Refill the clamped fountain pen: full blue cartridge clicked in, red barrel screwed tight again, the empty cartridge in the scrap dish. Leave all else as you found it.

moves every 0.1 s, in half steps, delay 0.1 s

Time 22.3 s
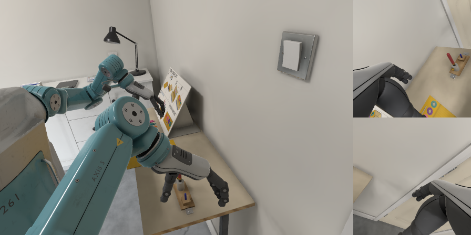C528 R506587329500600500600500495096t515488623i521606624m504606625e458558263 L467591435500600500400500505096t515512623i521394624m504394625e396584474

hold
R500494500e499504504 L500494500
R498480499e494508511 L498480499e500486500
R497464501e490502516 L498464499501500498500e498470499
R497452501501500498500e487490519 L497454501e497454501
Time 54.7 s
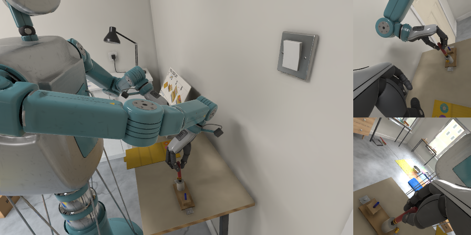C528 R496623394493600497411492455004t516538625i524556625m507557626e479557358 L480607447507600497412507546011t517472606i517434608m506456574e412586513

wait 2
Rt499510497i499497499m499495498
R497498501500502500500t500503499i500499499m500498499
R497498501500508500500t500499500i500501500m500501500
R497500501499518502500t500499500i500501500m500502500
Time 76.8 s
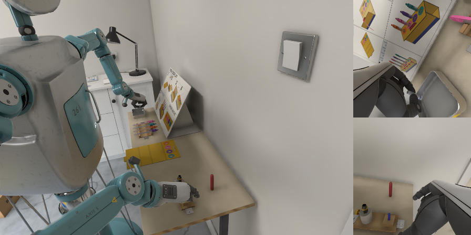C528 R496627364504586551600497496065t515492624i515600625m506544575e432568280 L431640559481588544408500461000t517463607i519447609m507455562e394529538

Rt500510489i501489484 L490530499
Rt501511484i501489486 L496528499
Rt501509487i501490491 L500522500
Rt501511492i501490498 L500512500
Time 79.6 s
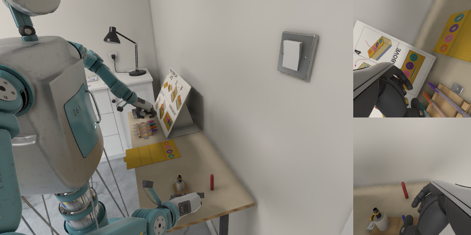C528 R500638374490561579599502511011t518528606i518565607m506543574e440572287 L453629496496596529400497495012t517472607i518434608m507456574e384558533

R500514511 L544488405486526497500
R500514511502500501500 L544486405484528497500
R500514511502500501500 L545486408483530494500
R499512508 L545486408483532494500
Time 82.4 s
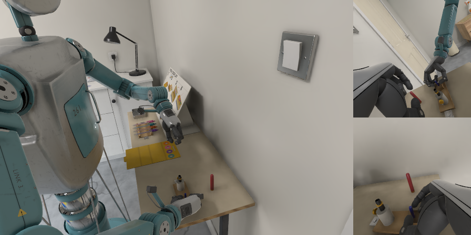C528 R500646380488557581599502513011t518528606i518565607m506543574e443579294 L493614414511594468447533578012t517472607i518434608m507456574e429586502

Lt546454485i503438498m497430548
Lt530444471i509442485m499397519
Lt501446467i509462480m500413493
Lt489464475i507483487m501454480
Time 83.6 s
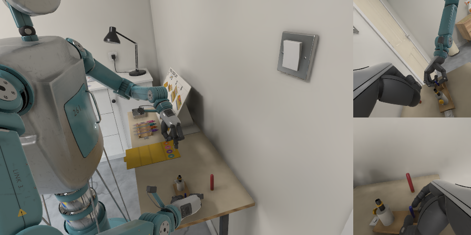C528 R500646380488557581599502513011t518528606i518565607m506543574e443579294 L493614414511594468447533578000t531444585i517446626m506455582e429586502

Lt494504496m500501498
Rt500504500i500496500 Lt497503498m501501498
R501500498t500505500 L501502496t498503499i500504499m500500495
Ri500495500 L501502490i500504499
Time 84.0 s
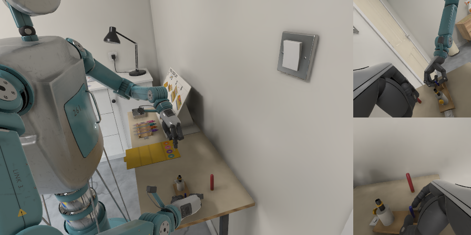C528 R500646380488557581599502513011t518529606i518565608m506543574e443579294 L493614414511594468447533578000t522453580i517448626m506456578e429586502

Rt500503500i501495500 L503502486
Ri501495500 L503502486
Rt500502500i501495500 L503504486
Rt500502500i500495500 L502504484
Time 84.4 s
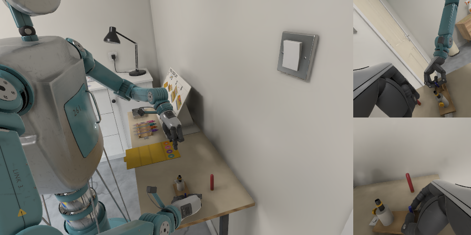C528 R500646380488557581599502513002t518534606i519559608m506543574e443579294 L494615411511594468447533578000t521456580i517452625m506456574e430587500

Rt500503500i500495500 L502504482500498500500
R500494500t500503500i500495500 L505504480
R500480500t500500499i500499499 L505504479
R500464500t501502497i501497497m500500498 L505504480
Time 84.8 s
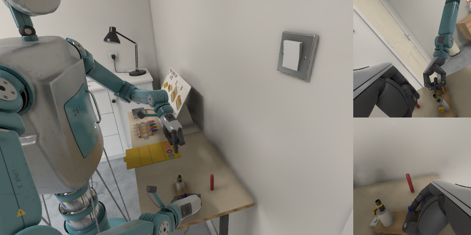C528 R500645380488557581599502513000t518535607i519554609m506543574e443579293 L494616407511594468446533578000t521456580i517452625m506456574e432589497

R500446500t501505496i501495496m500500497 L502504482
R498436506m500500497 L502502484
R495436520t500506498i501494498m500500497 L503502484
R489448536m500500497 L503502486
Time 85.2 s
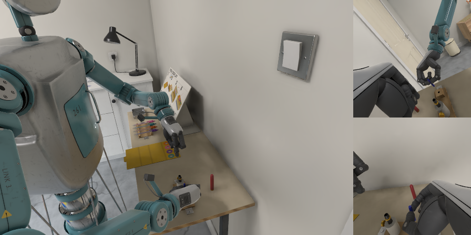C528 R500633381488557581599502513000t518536605i519553607m506543571e442574289 L495617403511594468446533578000t521456580i517452625m506456574e433590493

R484472558m500500497 L502502488
R481494565i501494497m500500497 L501502490
R484510552 L503502492497500501500
R489514532m500500497 L502502494
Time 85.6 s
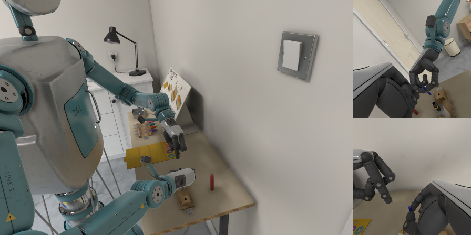C528 R497628393488557581599503513000t517536606i519553608m507543567e440579292 L495617401511594468446533578000t521456580i517452625m506456574e434590491

R495508515 L501500498500500500500
Rt501506498m500500497 L500500500
hold
hold
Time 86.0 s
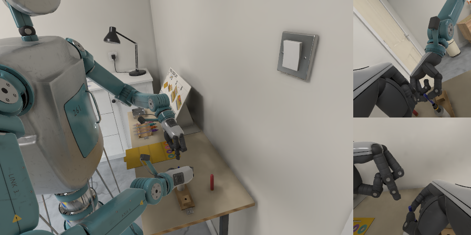C528 R496630396488557581599502513000t517536606i519553608m507543565e439583295 L495617400510594467446533578000t521456580i517452625m506456574e434591490

R502504501505500498500i501494496m500501499
R503506499510502497500
R501508498507502498500
R498506499
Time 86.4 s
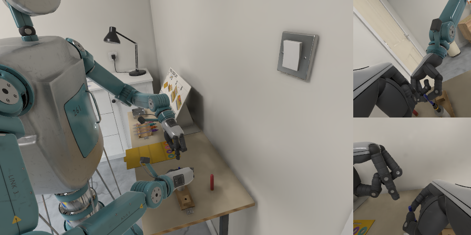C528 R496630396489554583599501512000t517536606i519553608m507544563e438584296 L496617400510594467446533578000t521456580i517452625m506456574e434591490

R499504502
hold
hold
R501504496
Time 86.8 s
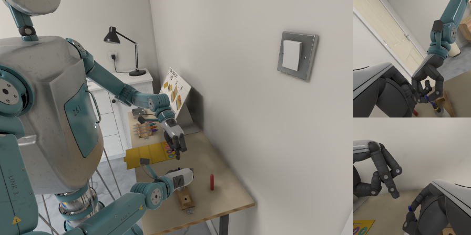C528 R496631396490553584599500512000t518536606i519553608m507544563e437585296 L495617400511594467446533578000t521456580i517452625m506456574e434591490

hold
R500506500
hold
hold
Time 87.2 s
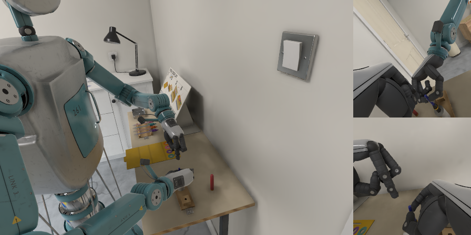C528 R496631396490553584599500512000t518536606i519553608m507544563e437585296 L495617400511594467446533578000t521456580i517452625m506456574e434591490

hold
L502508482
L505518468
L504524472
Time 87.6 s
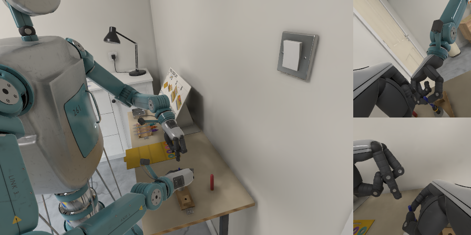C528 R496632396490553584599500512000t518536606i519553608m507544563e437585296 L496619398510594467446533578000t521456580i517452625m506456574e434591489

L503524486
L500522494501500498500
R498506499 L498520499
L497516501
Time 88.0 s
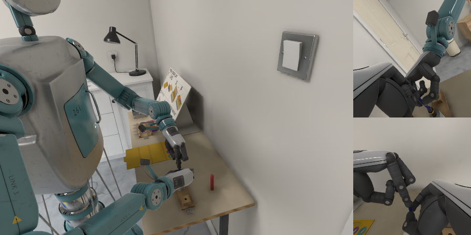C528 R496632396490553584599500512000t518536606i519553608m507544563e437585296 L496623395511594467447533578000t521456580i517452625m506456574e434593485

R498508499 L499518502
L499522504
L499524504
R500506500 L499526504
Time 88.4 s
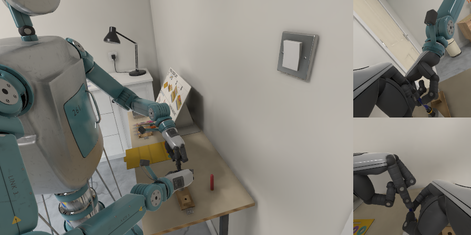C528 R496632396490553584599500512000t518536606i519553608m507544563e437585296 L496624394512593466447535577000t521456580i517451625m506456574e433593485

R500506500 L498528506i500501500
L496530505
R499506502 L498530506i500502499
hold
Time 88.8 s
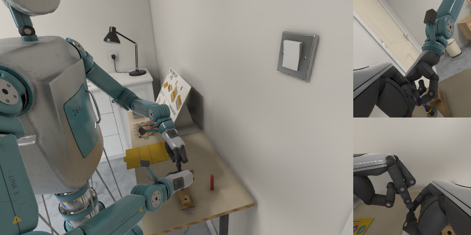C528 R496633396490553584599500512000t518537606i519553608m507544563e437585297 L496625394512593466447535577000t521456580i517451625m506456574e433593485

Li501503499
L499516504i500499500
L499508502
L500500500i499500500
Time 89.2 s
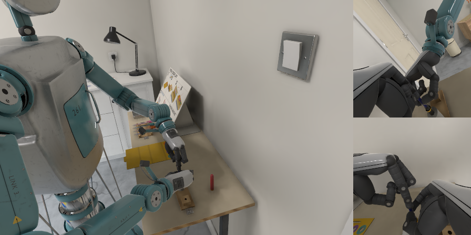C528 R496633396490553584599500512000t518537606i519553608m507544563e437585297 L496625395512594467447534577000t521456580i517452624m506456574e433593485

L500490500i499497501
R501500498 L499478508i500503499
R501498498 L500468519
R500496500 L498472529i500502500
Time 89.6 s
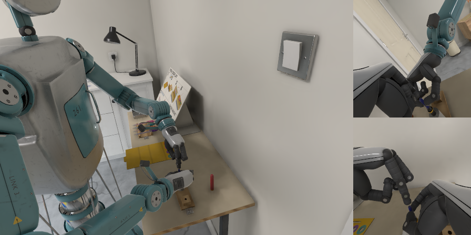C528 R496633396490553584599500512000t518537606i519553608m507544563e437585297 L496622396511594467446533578000t521456580i517452624m506456574e434593486

R500496500 L496482530
R500496500 L497492520
hold
hold
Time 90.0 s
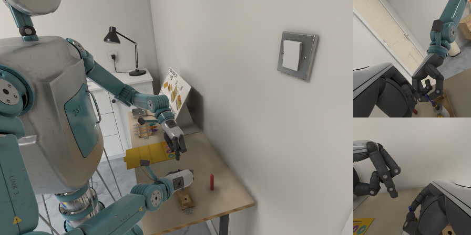C528 R496633396490554584599500512000t517537606i519553608m507544563e437585296 L495619401511594468446533578000t521456580i517452624m506456574e433591491

hold
Rt501502499i501496498 L491494520503492503500
Rt501500500i500499500 L483488543507486505500
Rt500499500i500501500 L476484562509480505500
R501498498t500499500i500502500 L471480575513476507500
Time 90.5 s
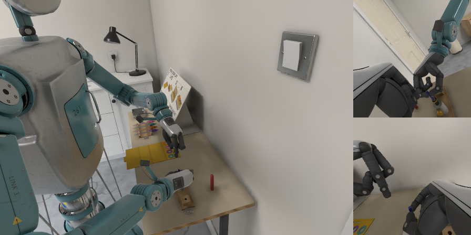C528 R496633396490553584599500512000t517536606i519553608m507544563e437585296 L494618404511595469443531576000t521456580i517452624m506456574e431591494

R500496494t500498499i500502499 L469478582514474509500
R503492486t500497499i499503499 L468478584514474509500
R504482470t500492500i499510499m500499504 L468478584514474507500
R504474453496502501500t500491501i499511500m500500506 L469478582514472507500
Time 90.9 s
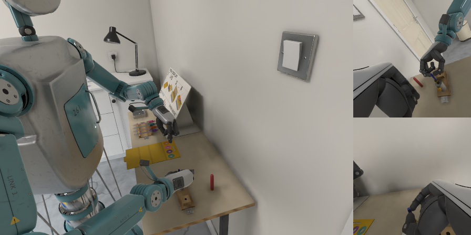C528 R496631394490553584599500512002t517533606i519556608m507544563e437584295 L487613423511598481427520565000t521456580i517452624m506456574e423589504

R502476433480506497500t500495501i499509500m500500506e491454454 L470478579512474508500
R500482423465512496500m500500506e483454454 L473480575512476508500
R498488421457514495500m500500505 L479484560511482506500
R498492423455516495500m500500504 L485488543507486505500
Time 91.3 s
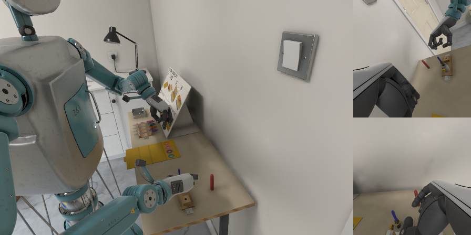C528 R497627381495565576600500507015t517526607i517567608m507544570e435575286 L481608441508599493415511551000t521456580i517452624m506456574e416584514

R500494434460514494500 L492494523
R499496449467510497500 L497500508502498501500
R499496472482506498500 L500502500
Rm500500501
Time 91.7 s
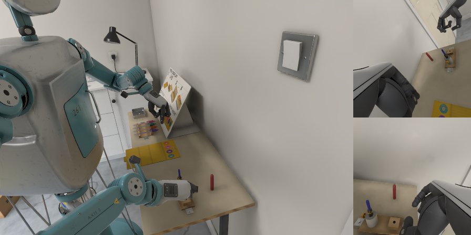C528 R496626367503583556600498498014t517526607i517567608m507544573e432568280 L479606447507600496412508546000t521456580i517452624m506456574e413581517

R500502500498500499500
hold
R500500500
hold
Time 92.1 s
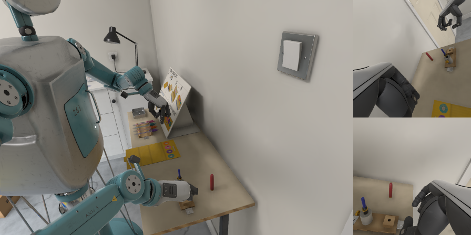C528 R496626364505586551600497496014t517526607i517567608m507544574e432568280 L479607447507600496412508546000t521456580i517452624m506456574e413581517

Rt501498504i499504506m499500504
Rt501488513i500516515m499503522
Rt501475517i502529517m498526543
Rt500468513i504531510m500552545
Rt500473505i506522502m499554529
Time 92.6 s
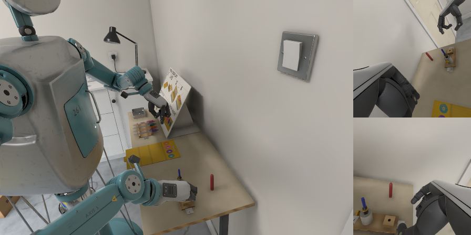C528 R496626364504586551600497496047t518510622i517590625m504554607e432568280 L479607447507600496412508546000t521456580i517452624m506456574e413581517

Rt498485499i506510498m502541509
Rt497493498i504503499m502520500
hold
Rt499499500
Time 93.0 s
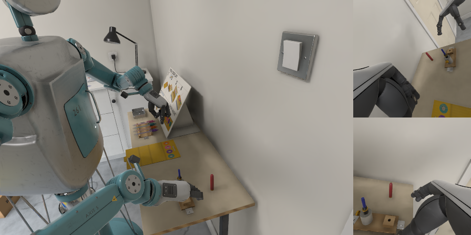C528 R496626364504586551600497496096t516489623i524603625m506605625e432568280 L479607447507600496412508546000t521456580i517452624m506456574e413581517

Rt500504501i501500500m500498500
R507500509497488497500t500510501i500495500m500492500
R519498519494476494500t500513501i500490500m500487500
R524498523491468490500t500512500m500487500
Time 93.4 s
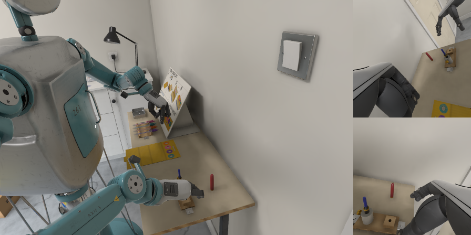C528 R497626365503586550600495502092t515493624i524598627m507601625e433568280 L479607447507600496412508546000t521456580i517452624m506456574e413581517

R525496526491466490500t500508500m500487500
R525496526491466490500t500504499i500495499m500488500
R524496523489466490500t500502498i500490499m500488500
R524496523489466490500t500507499i500489499m500488500
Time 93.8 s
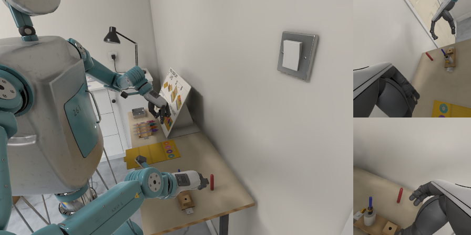C528 R503625371497590544596489528069t515504625i524590626m507585625e441567283 L479607447507600497412508546000t521456580i517452624m506456574e413581517

R525496526491466490500t500511500i500489500m500488500
R525496526491466490500t500512500i500488500m500495500
R523496525491466490500t500512500i500495500m500495500
R523496525489466490500t500509500i500495500e550468526
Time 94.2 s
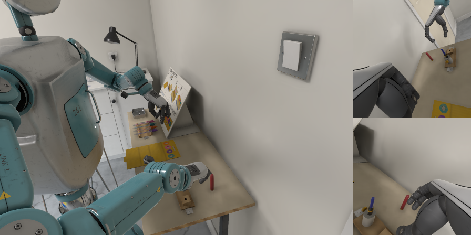C528 R508625376494593535584486552045t515515624i524575625m507574625e451563287 L479607447507600497412508546000t521456580i517452624m506456574e413581517

R524496523489466488500t500501500i500499500
R524496523491464488500t500499500i500500501
R523500525491464490500t500499500
R523502525489466490500t500506499i500498499m500498499
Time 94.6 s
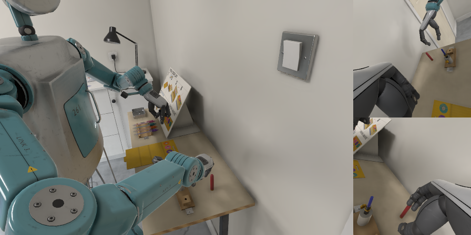C528 R513624380494596527567484573039t515519624i524574626m507571625e461557293 L479607447507600497412508546000t521456580i517452624m506456574e413581517

R523504525489466490500t500503500i500497499m500500501
R523504525491466490500t500504500i500496500m500498500
R523508525491466490500t500499500i500500501m500501500
R521512524489466490500t499500500m500501500
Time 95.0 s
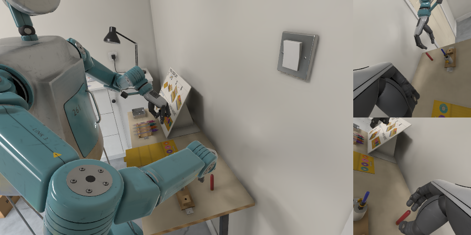C528 R518625385495598518548486587033t515523624i524571625m507571625e468556302 L479607447507600497412508546000t521456580i517452624m506456574e413581517

R520512526489466488500t500499500i500501500
R521512524491468488500
R520512522493470491500
R512508513494480494500
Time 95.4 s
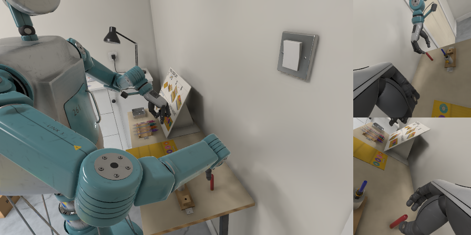C528 R523628390499600509521491597034t515522624i524571626m507571625e473560313 L479607447507600497412508546000t521456580i517452624m506456574e413581517

hold
hold
hold
hold
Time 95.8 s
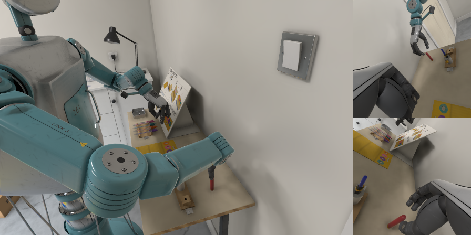C528 R524629391501600507515493599035t515522624i524572626m507571625e474561317 L479607447507600496412508546000t521456580i517452624m506456574e413581517

R502522501t500504500i500495500m500495500 L500500500
R503542499i500494500
R500550500t500504500i500494500m500495500
R500544500t500504500i500494500m500495500e497518516
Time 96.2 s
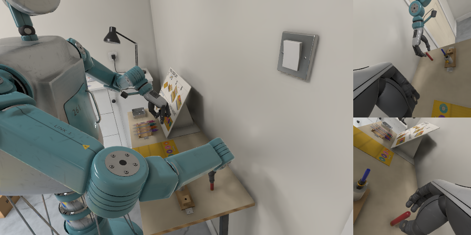C528 R525634391501600507515493599027t515525624i524567626m507567625e474563319 L479607447507600497412508546000t521456580i517452624m506456574e413581517

R500526500t500504500i500494500m500495500
R500508500i500494500m500495500
Rt500504500i500494500m500495500
Rt500504500i500494500m500495500
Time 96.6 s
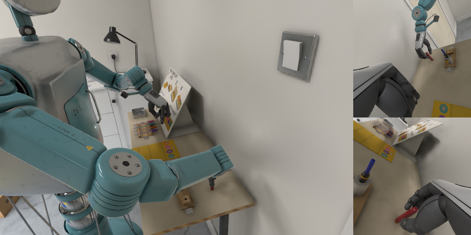C528 R525639391501600507515493599018t516529624i524561626m507562625e474566321 L479607447507600496412508546000t521456580i517452624m506456574e413581517

Rt500504500i500494500m500494500
Rt499504500i500493500m500494500
Rt499504500m500494499
Rt500502500i499498499m500499499
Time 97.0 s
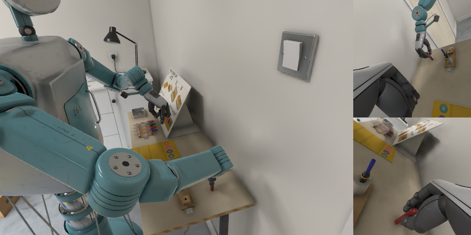C528 R525639391501600507515493599008t516532624i524555626m507556626e474566321 L479607447507600496412508546000t521456580i517452624m506456574e413581517

Rt501506498i499497498m500498498
Rt501511497i499497498m499497498
Rt501510497
R500496500t501507498
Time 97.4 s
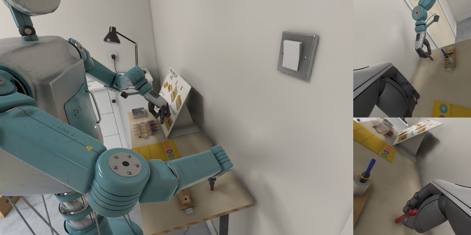C528 R525639391501600507515493599005t515534624i524553626m506556625e474566321 L479607447507600496412508546000t521456580i517452624m506456574e413581517

R500474500
R500446500t501505498
R495422502500494500500
R482410502500482500500
